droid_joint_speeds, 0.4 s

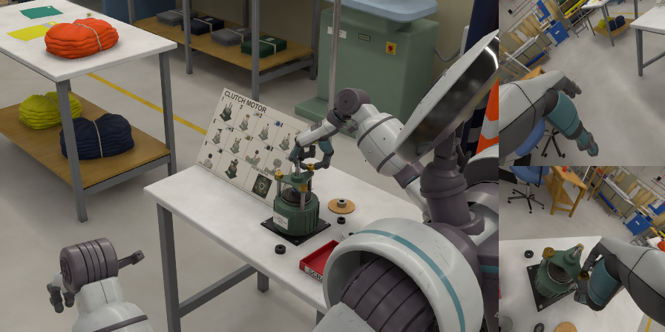R joints 60 34 1 83 56 -92 -38, 792 -448 944, 0 -1 -100, 76 65 -1, 8, tips 25 38 132, 26 77 135, 9 55 78. L joints 40 39 11 121 41 -99 11, 635 436 1001, 0 0 -100, -100 0 0, 119, tips 21 13 152, 30 -130 154, 6 -130 154. Torso joints 469. Base. Camera -319 856 1924, 63 -60 -49, -69 -73 0

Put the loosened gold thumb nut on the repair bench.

[0.02, 0.01, 0.00, 0.01, 0.01, -0.02, 0.02, 1.00, 0.000, 0.000, 0.000, 0.000, 0.000, 0.000, 0.000, 0.000, 0.000, 0.00, 0.00, 0.00, 0.00, 0.00, 0.00, 0.00, 0.00, 0.000, 0.000, 0.000, 0.000, 0.000, 0.000, 0.000, 0.000, 0.000, 0.000, 0.000, 0.000, 0.000]
